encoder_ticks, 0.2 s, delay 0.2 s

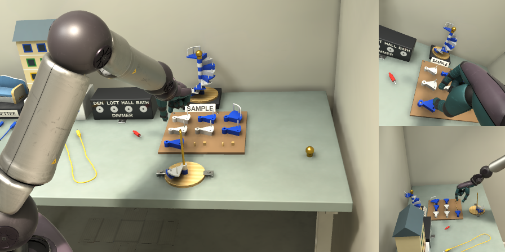R joints 20 33 45 102 3 9 -18, 574 232 926, 4 28 -96, 86 48 17, 10, tips 15 29 124, 15 65 126, 7 44 74, -10 40 66, -21 39 59. Torso joints 588. Base. Camera -50 -759 1549, 50 71 -50, 79 -61 -8
2276,2426,2563,3210,2083,2153,1848,10,15,29,124,15,65,126,7,44,74,-10,40,66,-21,39,59,588,0,0,2048

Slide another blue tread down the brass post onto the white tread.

2266,2622,2599,3086,2006,2284,1702,11,15,29,124,15,65,126,7,45,74,-10,40,65,-21,39,59,589,0,0,2048
